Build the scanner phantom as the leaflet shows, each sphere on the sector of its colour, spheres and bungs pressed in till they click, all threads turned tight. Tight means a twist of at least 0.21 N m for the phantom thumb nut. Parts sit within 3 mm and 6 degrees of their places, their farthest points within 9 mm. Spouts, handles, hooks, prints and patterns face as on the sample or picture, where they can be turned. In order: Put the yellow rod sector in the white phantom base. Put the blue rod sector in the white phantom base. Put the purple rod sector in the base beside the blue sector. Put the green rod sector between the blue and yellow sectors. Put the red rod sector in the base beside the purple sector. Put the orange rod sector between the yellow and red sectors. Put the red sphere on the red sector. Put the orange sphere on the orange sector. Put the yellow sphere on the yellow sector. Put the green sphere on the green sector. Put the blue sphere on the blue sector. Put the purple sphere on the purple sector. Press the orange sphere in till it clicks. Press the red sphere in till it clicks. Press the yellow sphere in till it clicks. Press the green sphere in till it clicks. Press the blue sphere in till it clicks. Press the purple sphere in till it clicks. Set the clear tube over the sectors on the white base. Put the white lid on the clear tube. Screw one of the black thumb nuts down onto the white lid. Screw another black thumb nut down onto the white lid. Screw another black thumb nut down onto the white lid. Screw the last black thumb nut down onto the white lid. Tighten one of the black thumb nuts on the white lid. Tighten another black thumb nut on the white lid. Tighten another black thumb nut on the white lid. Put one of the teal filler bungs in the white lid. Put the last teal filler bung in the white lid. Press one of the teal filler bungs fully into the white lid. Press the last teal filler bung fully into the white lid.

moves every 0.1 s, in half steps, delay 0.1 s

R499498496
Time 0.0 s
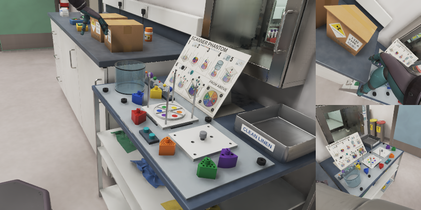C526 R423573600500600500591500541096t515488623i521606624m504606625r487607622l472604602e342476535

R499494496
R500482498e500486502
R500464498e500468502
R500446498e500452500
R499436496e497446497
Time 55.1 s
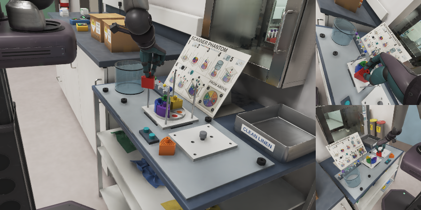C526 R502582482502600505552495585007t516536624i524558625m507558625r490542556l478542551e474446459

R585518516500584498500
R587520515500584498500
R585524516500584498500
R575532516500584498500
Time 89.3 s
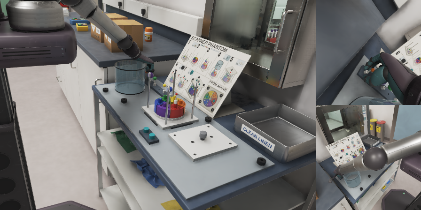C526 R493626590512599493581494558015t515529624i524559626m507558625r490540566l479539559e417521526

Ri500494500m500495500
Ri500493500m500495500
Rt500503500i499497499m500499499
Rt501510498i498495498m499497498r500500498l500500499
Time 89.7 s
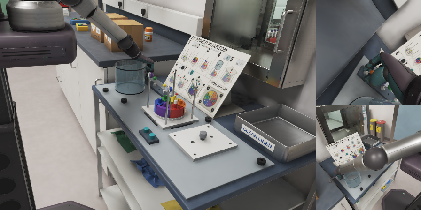C526 R493626590512599493581494558009t515530624i524554626m507554626r490540566l479539559e417520526

Rt501516495i498493496m499494496r500500497l500500497
Rt501512496i499494497m499495497r500500497
R499496496t501506498m500496498r500500497l501500498
R499476496t501507498r500500497l501501498
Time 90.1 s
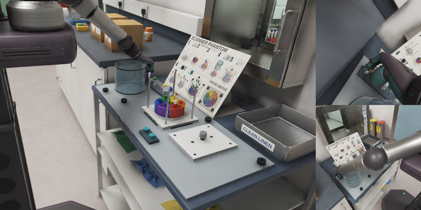C526 R493626590512599493582494558004t515534623i524554625m506553624r490540563l479540556e417520526

R500450498500502500500t501509498i498492498m500494498r500500497l500501498
R500418498500506500500t501511497i498492497r500500497l500500498
R501394496500510500500t501513497i497491497m499493497l500500498
R504378489500512500500t501515495i497491496m499492496r500501498l500501498
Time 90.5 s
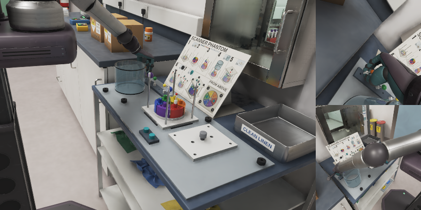C526 R493614590512599493583494555004t515534624i524552625m506552625r490540559l479540553e415510526

R507374478500514500500
R518388451500516500500
R530410422500518500500i498490496r499501498l500501499
R540438395500518500500
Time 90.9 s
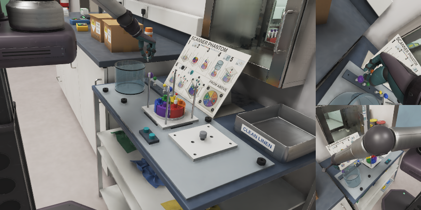C526 R496594582511599492588494547003t515534623i523553625m505551624r490541557l478542552e413493524

R546460383500516500500
R548472377498514500500r500502499
R548476375498514500500
R548476375500514500500
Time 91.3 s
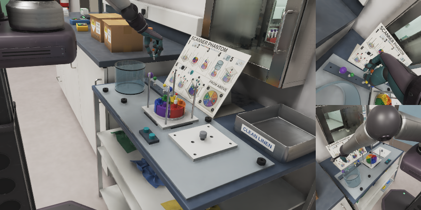C526 R505588561510599490592494538003t515534623i524552625m505551624r490543556l478542551e416481520

R546476375500516500500
R548476375500516500500
R548476377500514500500
R548478377500514500500
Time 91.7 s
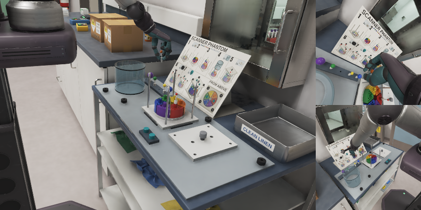C526 R514584539509599490595494530003t515534623i524552625m505551624r490543556l478542551e424472516

R546478377498514500500
R546478375498516500500
R546480375500516500500
R548492375500516500500
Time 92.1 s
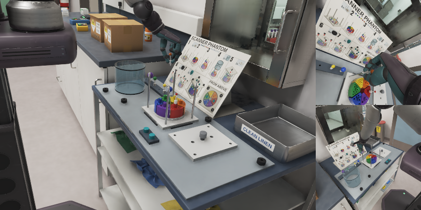C526 R523580517508599489598495521003t515534623i524552625m505551624r490543556l478542551e435464510

R547512379500518500500t500514495
R539548397500518500500
R529580420500520500500
R517600449500518500500
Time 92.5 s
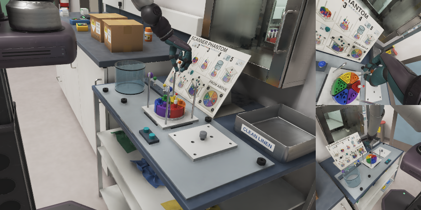C526 R531587499506599488599495509003t515534623i524552625m505551624r490543556l478542551e448466508

R508602474500514500500
R501586487500510500500
R499564494
R499534496
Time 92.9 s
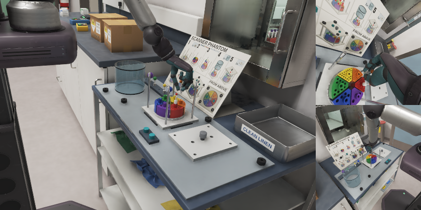C526 R532604496505599487600495502003t515534623i524552625m505551624r490543556l478542551e453481514

R500514498
hold
hold
hold
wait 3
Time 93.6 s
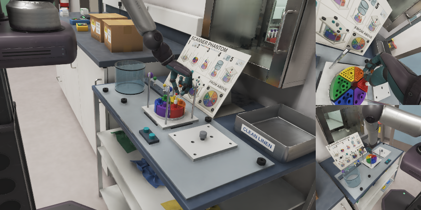C526 R532606496505599487600495502003t515534623i524552625m505551624r490543556l478542551e454483514

hold
R502504500506500507500
R504508501511500512500
R506514501511500512500
R504516499506500509500
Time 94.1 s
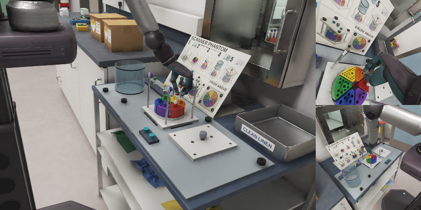C526 R532607496500600492600500502003t515534623i524552625m505551624r490543556l478542551e461480510

R500518500
R498518498
R500512498
R500506498
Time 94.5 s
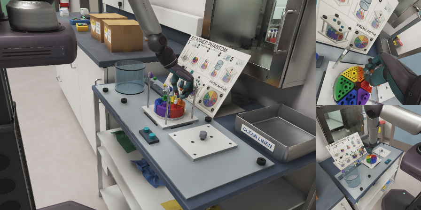C526 R532610496498600492600502502003t515534623i524552625m505551624r490543556l478542551e463482509

hold
hold
hold
Rt500507498i499495498m500496498
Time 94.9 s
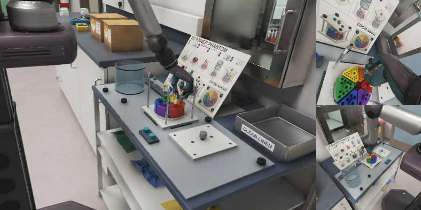C526 R532611496498600492600502502003t515534623i524552625m505551624r490543556l478542551e464482509

Rt500499500i500499500m500499500
Rt500498500i500502500m500502500
Rt500497500i500504500m500504500
Rt500495500i500511500m500510500r500499502l500499501
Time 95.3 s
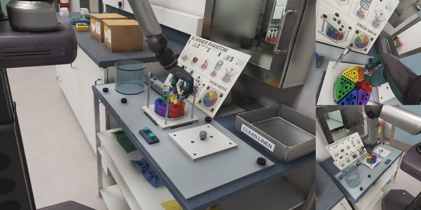C526 R532611496498600492600502502008t514531624i524554625m505554625r490543556l478542551e464482509

Ri500511499m500512500r500500504l501497503
Rt501500500i500507500m501507500r500499504l500499503
Ri500502500r500497504l501499505
Rt500502501r500497504
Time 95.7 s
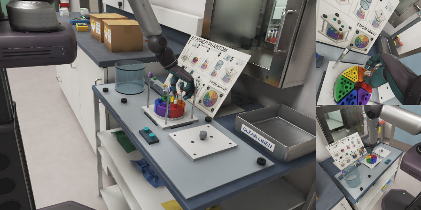C526 R532611496498600492600502502020t515529624i524564625m506564625r490541561l478540555e464482509

Rt500501501r500499505l501499504
hold
Rr500500502
R500498498r500500501l500500501
hold
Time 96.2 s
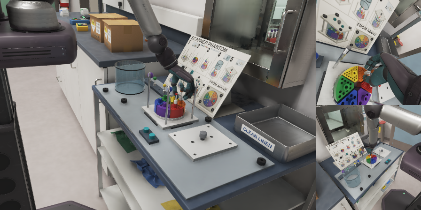C526 R532611496498600492600502502019t515530625i524564625m506564625r490540566l479539560e464482509

hold
R499474496t500499500i500501501m500501501
R499448496
R498416498
R497396507502496500500
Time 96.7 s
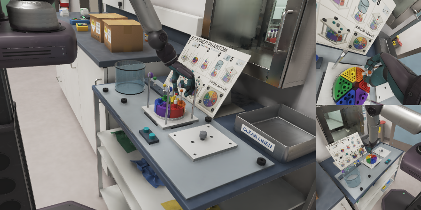C526 R532603496498600492600502502021t515529625i524565626m506565626r490540566l479539560e461475507

R490390531502488500500
R482400557502478498500
R471428589502466498500
R463458609503458497500
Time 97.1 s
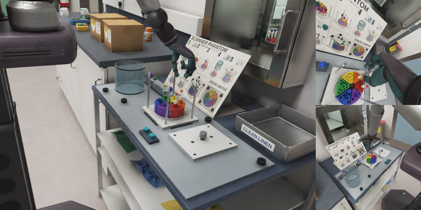C526 R530585506500600493599501514021t515529625i524565626m506565626r490540566l479539560e453461502

R462476621506452499500
R462482625506452499500
R462482625506452499500
R462490621505450497500
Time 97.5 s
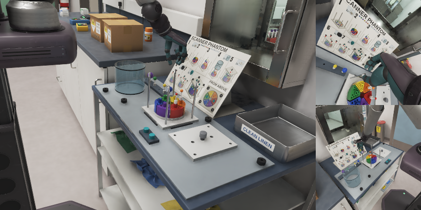C526 R523582528502600496591499542021t515529625i524565626m506565626r490540566l479539560e451457499

R466522606506446499500
R474558584508442498500
R484596549508446500500
R492616520508450500500e618586480
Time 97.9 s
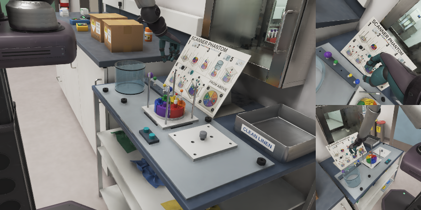C526 R518590545504600500571497570021t515529625i524565626m506565626r490540566l479539560e463463497

R496618501506458501500e608594480
R497608495506464501500
R499584494504474501500
R499560494504482501500
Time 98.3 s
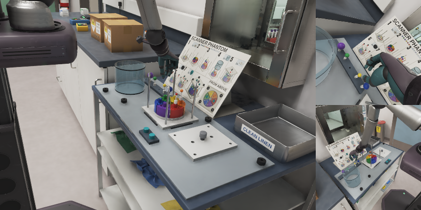C526 R517610546503600504553495585021t515529625i524565626m506565626r490540566l479539560e480478494

R499532496502490502500
hold
hold
hold
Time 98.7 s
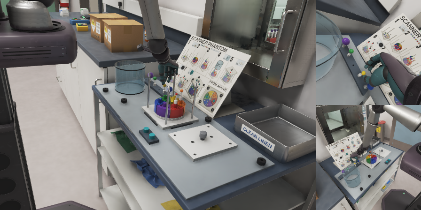C526 R518614546503600505549494587021t515529625i524565626m506565626r490540566l479539560e484482492

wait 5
R498514498
R498532498
R498548498
R498550498
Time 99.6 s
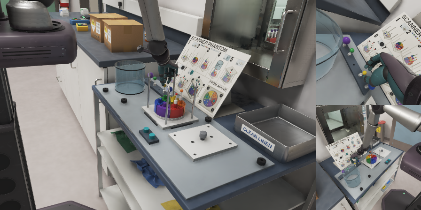C526 R517617546502600505549494587021t515529625i524565626m506565626r490540566l479539560e485486493

R500546498
R500538498
R500524498
hold
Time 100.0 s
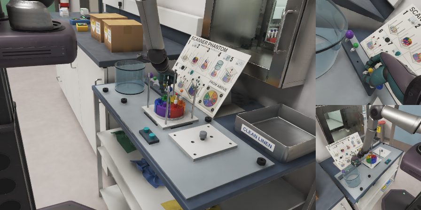C526 R517626546502600505549494587021t515529625i524565626m506565626r490540566l479539560e485493495

hold
hold
hold
Rt500506500i500493500m500494500
hold
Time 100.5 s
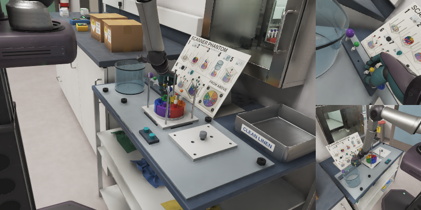C526 R517626546502600505549495587020t515529625i524563626m506564626r490540566l479539560e485493495

Ri499492499m500494499
Rt500506499i499492499m500494499
Rt500506500i500493500m500494500
Rt500504500i500497500
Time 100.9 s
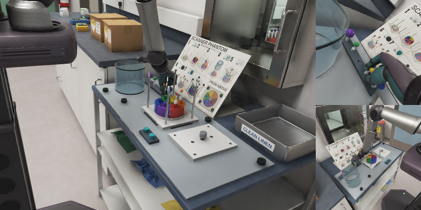C526 R517626546502600505549494587006t515534625i524554626m506556625r490540566l479539560e485493495

R499502496t501504499i499497499m500499500
Rt501511496i498495497m500497497r500500498l500500498
Rt502517494i498492497m499494496r500500497l501500497
Rt502519493i498491496m499493496r500500497
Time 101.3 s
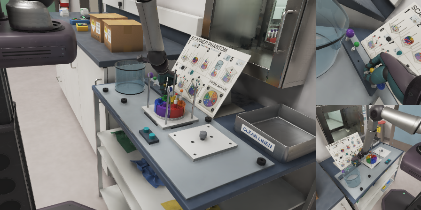C526 R517626546502600505549494587004t515536624i524554626m506555625r490540564l479539558e485493495

R499490496i498490496m499492496r500500497l501501497
R500470498r500500497
R500438498r500500497l500500498
R500410498r500500497l500500498
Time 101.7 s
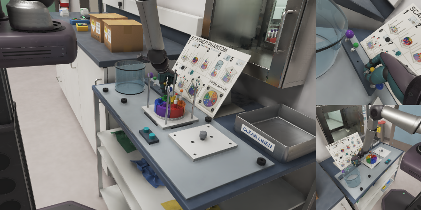C526 R517622546503600505549494587002t514537624i524553626m505555625r490540560l479540555e485489494

R499390496
R499378496r500501498l500501498
R501376485
R504378470
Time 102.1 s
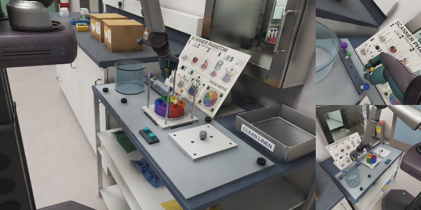C526 R518601545503600505549494587002t514537624i524553625m505555625r490541558l478541553e482472486

R510392444i497490496r500501499l500501498
R517410420
R521432399
R524452386r499501499
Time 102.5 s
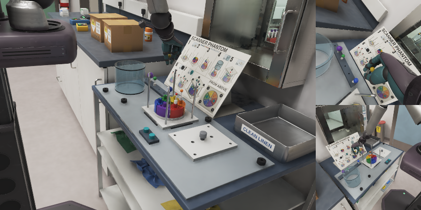C526 R520584533503600505549494587002t514537624i524553625m505555625r490542557l478542551e483458468

R525474382
R526496379498500502500
R523528390e537524400
R517564410e542544448
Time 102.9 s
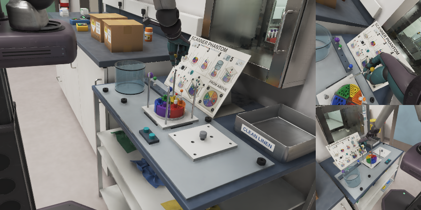C526 R526583512502600504549495587002t514537624i524553625m505555625r490542556l478542551e488457446

R509592441e544560496
R505604466e545570529
R501592485e537566539
R501570494500500500500e528554533
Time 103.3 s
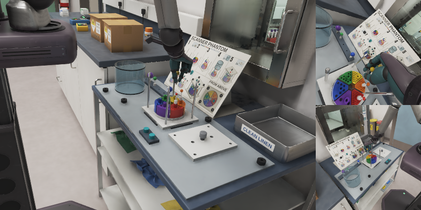C526 R527600504501600505549495587002t514537624i524553625m505555625r490542556l478542551e496468448

R500544498e517538523
R500520498
R498506498
R498500498
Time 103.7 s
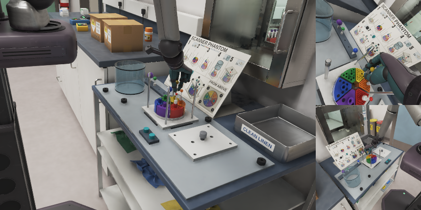C526 R527605504501600505549495587002t514537624i524553625m505555625r490542556l478542551e498473451

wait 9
R498498498
hold
hold
R496508501503500497500
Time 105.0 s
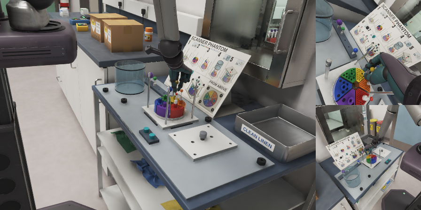C526 R527605504501600505549495587002t514537624i524553625m505555625r490542556l478542551e498472451

R494516499507500496500
R494520499
R496520499503500497500
R498518498t502516494i497489495r500501499
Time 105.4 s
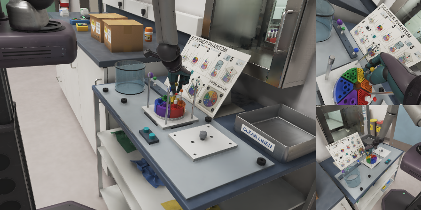C526 R526609504503600508549492587002t514537624i524553625m505555625r490542556l478542551e499476452

R500516498
R500512498
hold
R498500498
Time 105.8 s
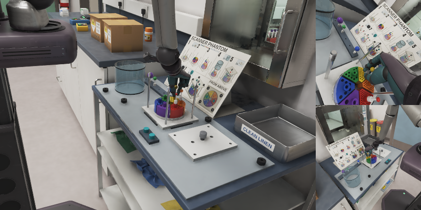C526 R527611504504600508549491587001t514537624i524552625m505555625r490543556l478542551e500478453

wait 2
Rt502508497i498495498m500496498
Rt501500500i500499500m500499500
R498498498t500498500i500502500m500502500
Rt500496500i500504500m500504500
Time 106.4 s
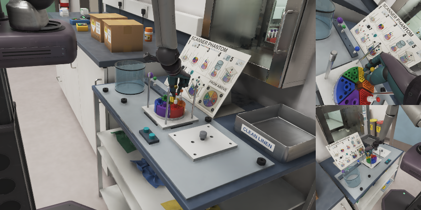C526 R527611504504600508549491587004t514535624i524553625m505555625r490543556l478542551e500477454

Rt500492500i502512500m500509500r500499502l500499501
Rt501494500i501513499m501510500r500497503l501498505
Ri499509500m501506501r500498506l500499504
Rt501500500i498502500r500499504l501498504
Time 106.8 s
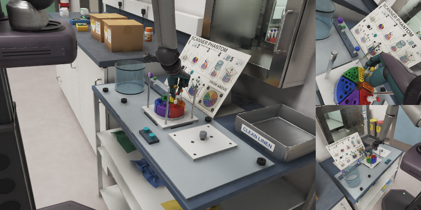C526 R526611504504600508549492587021t514529624i525565625m506565625r490541558l478540553e500477454

Rm500499500l501499504
Rm500499500r500500502l501499504
Rr500500502l500500503
Rr500500502
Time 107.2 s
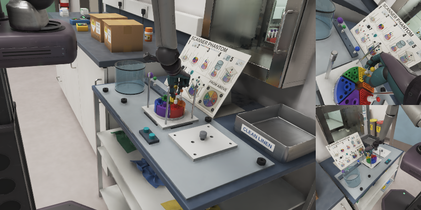C526 R526611504504600508549492587021t515529624i524565625m506565625r490540563l479539559e500477454

Rr500500502
Rr500500502
Rr500500502
hold
R498488498t500498501i500501501m500501500
R498466498
R500434498t500499500i500501500m500501500
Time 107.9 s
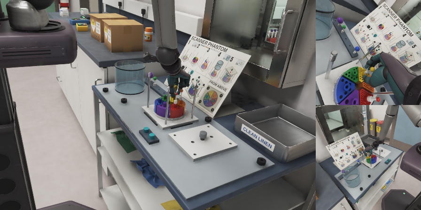C526 R526610504504600508549491587023t515528625i524566626m506565625r490540566l478539559e499476453

R500406498
R497386505500502500500
R491378516500508500500
R484400538498516502500
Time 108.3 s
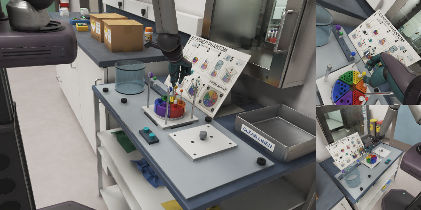C526 R527593505504600508550491586024t515527624i524566625m506566625r490540566l478539559e491461448

R476440567498528502500
R470478587497536503500
R468500597497542503500
R469510599496544501500
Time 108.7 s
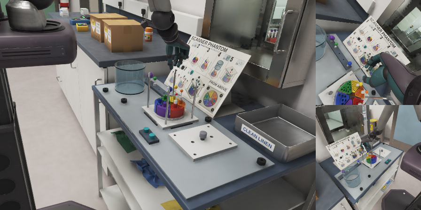C526 R522583517503600506564494576024t515527624i524566625m506566625r490540566l478539559e478453469

R467516600496546501500
R466520604496546501500
R464522606497548503500
R465522610497548503500
